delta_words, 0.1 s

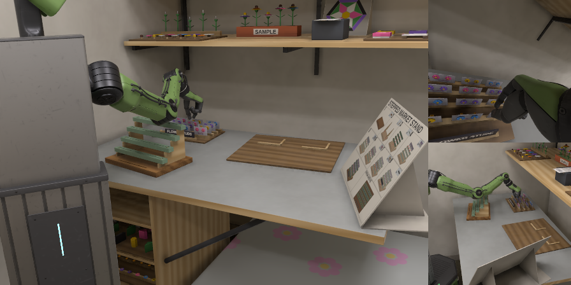R -113 452 1848, -7 99 12, 85 0 53, 0, tips 20 37 125, 21 57 125, 5 34 78, -9 33 67. Base. Camera 559, -1 30 95, 100 3 0

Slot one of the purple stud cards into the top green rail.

R right 33 up 17 away 34 tipaway 8 ccw 7 tipright 6t500501500i500500500m500500501r500500500 B500500500
